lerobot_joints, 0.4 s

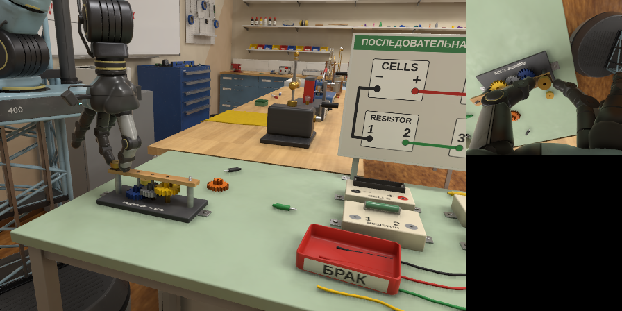R joints -24 26 -29 124 21 35 161, 580 -1 914, -1 0 -100, -100 2 1, 34, tips 0 -29 176, 30 124 157, 0 28 178, -30 125 157. Torso joints 475. Camera 1235 -385 1148, -62 73 -29, 76 65 3
{"j1.pos": -24.1, "j2.pos": 26.0, "j3.pos": -28.6, "j4.pos": 123.9, "j5.pos": 21.4, "j6.pos": 35.3, "j7.pos": 161.0, "grip.pos": 22, "thumb_x.pos": 0.0, "thumb_y.pos": -29.4, "thumb_z.pos": 175.9, "index_x.pos": 30.3, "index_y.pos": 124.4, "index_z.pos": 157.0, "middle_x.pos": 0.0, "middle_y.pos": 27.6, "middle_z.pos": 178.3, "ring_x.pos": -30.3, "ring_y.pos": 124.6, "ring_z.pos": 156.9, "t1.pos": 474.5}

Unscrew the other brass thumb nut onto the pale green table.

{"j1.pos": -23.6, "j2.pos": 25.8, "j3.pos": -28.0, "j4.pos": 123.9, "j5.pos": 20.8, "j6.pos": 35.3, "j7.pos": 158.9, "grip.pos": 6, "thumb_x.pos": 0.0, "thumb_y.pos": -21.5, "thumb_z.pos": 175.9, "index_x.pos": 30.3, "index_y.pos": 123.9, "index_z.pos": 157.6, "middle_x.pos": 0.0, "middle_y.pos": 20.4, "middle_z.pos": 178.3, "ring_x.pos": -30.3, "ring_y.pos": 125.3, "ring_z.pos": 156.2, "t1.pos": 474.6}
